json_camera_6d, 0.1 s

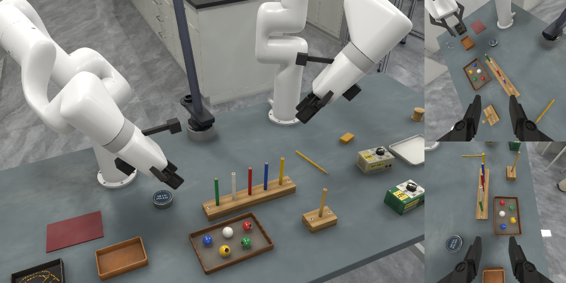R -99 75 865, 60 55 58, 36 46 -81, 44. L 228 -78 901, -59 66 46, 21 -42 88, 45. Camera 1653, -5 -79 -61
{"right": {"position": [-0.099, 0.075, 0.865], "rotation": [0.711, -0.699, -0.080, 0.360, 0.459, -0.812], "gripper": 0.044}, "left": {"position": [0.228, -0.078, 0.901], "rotation": [-0.778, -0.620, -0.105, 0.214, -0.418, 0.883], "gripper": 0.045}}

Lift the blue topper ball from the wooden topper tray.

{"right": {"position": [-0.079, 0.126, 0.876], "rotation": [0.658, -0.733, -0.175, 0.337, 0.495, -0.801], "gripper": 0.039}, "left": {"position": [0.220, -0.061, 0.891], "rotation": [-0.691, -0.715, -0.106, 0.247, -0.372, 0.895], "gripper": 0.045}}
